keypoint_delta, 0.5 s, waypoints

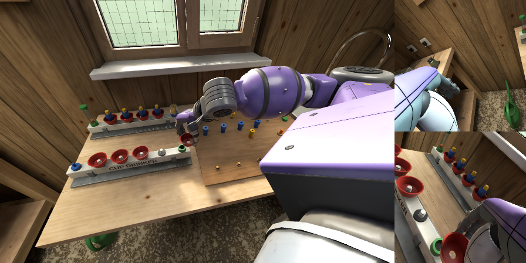R -33 360 340, 0 100 0, -69 0 73, 46, tips 15 14 125, 24 76 126, 6 75 125, -10 43 56. L -476 133 -107, 0 100 0, 69 0 -72, 96, tips 15 12 123, 21 -106 124, 4 -106 125, -13 -107 122. Base. Head -44 44. Camera 474, 0 70 72, 100 0 0

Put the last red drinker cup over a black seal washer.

R408509485489500511509500489t501512499i499493499m500495499r500500500 L500500500500501500500501500 B500500500
